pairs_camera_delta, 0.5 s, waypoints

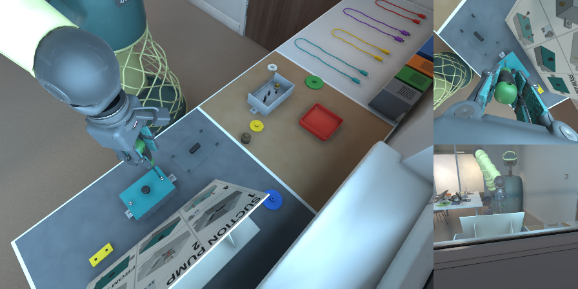R -161 16 462, 1 46 89, -22 86 -45, 31. Camera 645, -1 -46 -89

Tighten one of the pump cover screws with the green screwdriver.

position x=+2 y=+5 z=+8 rotation rx=+0.0 ry=+0.2 rz=+0.5 grip=-9
